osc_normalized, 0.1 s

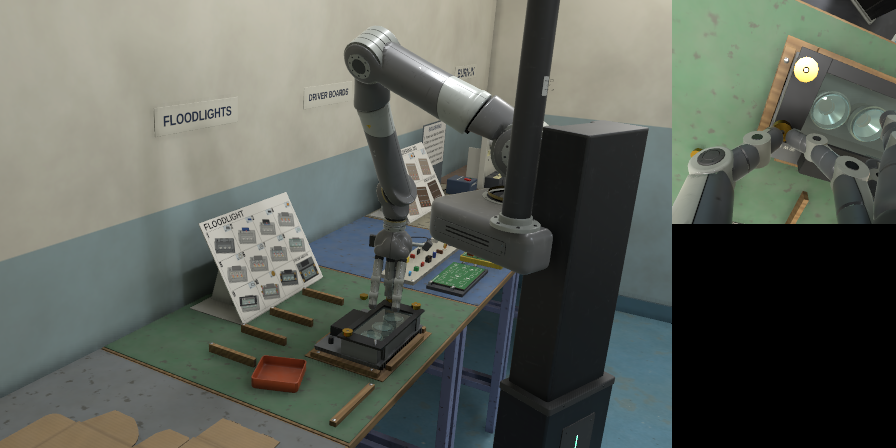R 447 -12 113, -1 0 -100, -65 76 0, 2, tips 0 -13 175, 30 108 170, 0 12 178, -30 108 170. Base. Camera -789 1114 830, 76 -57 -31, -59 -81 4

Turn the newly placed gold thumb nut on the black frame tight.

[0.000, 0.000, 0.000, 0.000, 0.000, 0.000, 0.77, 0.000, -0.008, 0.002, 0.000, 0.008, -0.007, 0.000, 0.008, 0.003, 0.000, 0.008, -0.008, 0.000, 0.000, 0.000]
